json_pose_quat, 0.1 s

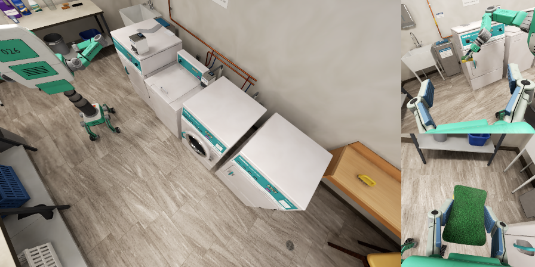R 493 -283 984, 75 4 -66, 6 -100 0, 53. L 440 186 1181, 3 -99 -15, -100 -3 1, 116. Base. Camera -1703 -833 2276, 35 -27 -90, -42 -90 11
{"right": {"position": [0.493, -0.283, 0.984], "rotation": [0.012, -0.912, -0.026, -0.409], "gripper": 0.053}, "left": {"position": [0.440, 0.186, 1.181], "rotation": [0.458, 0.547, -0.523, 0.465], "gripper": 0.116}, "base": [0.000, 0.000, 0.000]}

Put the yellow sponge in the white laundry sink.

{"right": {"position": [0.493, -0.282, 0.984], "gripper": 0.052}, "left": {"position": [0.441, 0.187, 1.180], "rotation": [0.459, 0.547, -0.523, 0.465]}, "base": [0.006, -0.002, -0.002]}
